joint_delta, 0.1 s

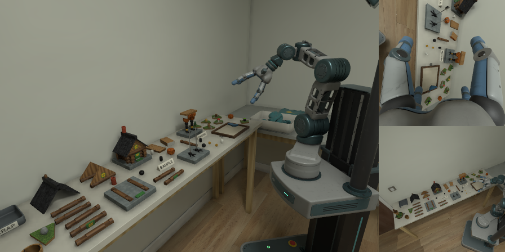R joints 131 -43 -23 104 -76 50 70, 194 -340 330, 64 -25 -73, 7 -92 38, 160, tips 0 -93 158, 93 0 158, 0 93 158, -93 0 158. Torso joints 532. Base. Camera 628 780 562, -10 -94 -34, -99 13 -4

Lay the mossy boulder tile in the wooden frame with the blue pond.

R499500498501501501501500r500500500 B551502557
